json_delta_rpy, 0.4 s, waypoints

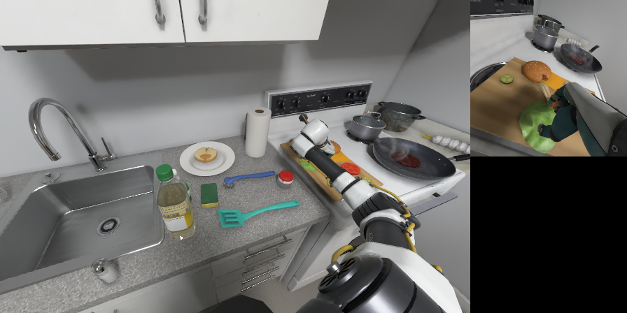R 395 -703 67, 25 -11 -96, -30 -95 3, 28, tips 15 17 125, 15 77 126, 6 43 74, -10 40 66, -22 39 60. Base. Head -33 37. Camera 80 -54 552, 65 -43 -63, -54 -84 1

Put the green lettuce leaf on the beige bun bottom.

{"arm": {"position": {"x": -0.8, "y": 5.4, "z": -4.8}, "rotation": {"roll": 0.9, "pitch": 3.9, "yaw": 10.9}, "grip": 0.30, "thumb": {"thumb_x": 0.1, "thumb_y": -0.3, "thumb_z": 0.0}, "index": {"index_x": -0.1, "index_y": 0.2, "index_z": 0.0}, "middle": {"middle_x": -0.1, "middle_y": 0.0, "middle_z": 0.1}, "ring": {"ring_x": 0.0, "ring_y": -0.1, "ring_z": 0.0}, "little": {"little_x": 0.2, "little_y": 0.1, "little_z": 0.0}}}
